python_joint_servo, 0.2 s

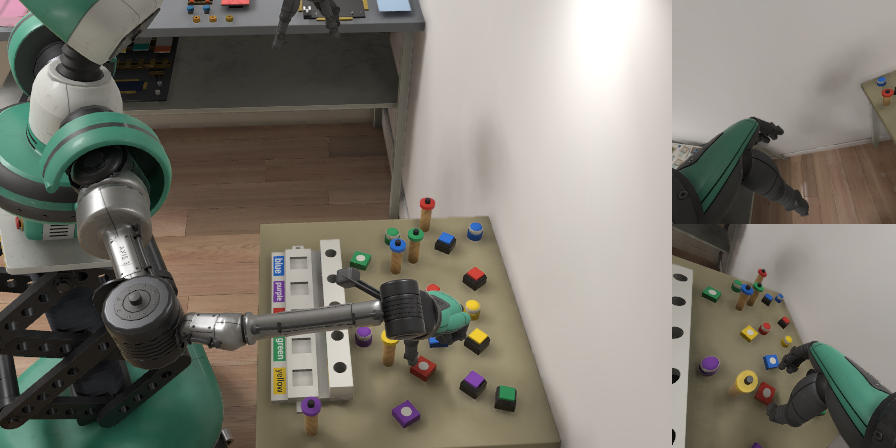R joints -56 80 81 78 116 -72 -51, 458 -596 68, 3 3 -100, 89 45 4, 54, tips 15 12 124, 24 79 126, 6 82 125, -10 40 67, -21 39 60. L joints 135 21 -78 95 82 -99 73, 514 -17 288, 0 0 -100, -100 0 0, 96, tips 15 12 123, 21 -106 124, 4 -106 125, -13 -107 122, -28 -104 102. Torso joints 129. Base. Camera 27 -1178 960, 32 67 -67, 91 -42 1
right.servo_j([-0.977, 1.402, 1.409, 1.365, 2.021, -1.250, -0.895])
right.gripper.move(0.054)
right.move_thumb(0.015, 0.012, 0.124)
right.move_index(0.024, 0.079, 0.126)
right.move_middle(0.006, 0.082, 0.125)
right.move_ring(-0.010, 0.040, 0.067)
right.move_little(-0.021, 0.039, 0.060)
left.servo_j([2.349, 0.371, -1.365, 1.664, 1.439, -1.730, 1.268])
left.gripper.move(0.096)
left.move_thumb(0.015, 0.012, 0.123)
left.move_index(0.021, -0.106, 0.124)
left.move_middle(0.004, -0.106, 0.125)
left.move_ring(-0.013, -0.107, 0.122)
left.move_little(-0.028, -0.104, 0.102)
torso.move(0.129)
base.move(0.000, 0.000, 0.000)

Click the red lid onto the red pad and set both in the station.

right.servo_j([-0.901, 1.389, 1.265, 1.372, 2.028, -1.189, -0.928])
right.gripper.move(0.046)
right.move_thumb(0.015, 0.015, 0.124)
right.move_index(0.024, 0.075, 0.126)
right.move_middle(0.006, 0.077, 0.125)
left.servo_j([2.341, 0.370, -1.367, 1.664, 1.434, -1.728, 1.268])
torso.move(0.130)
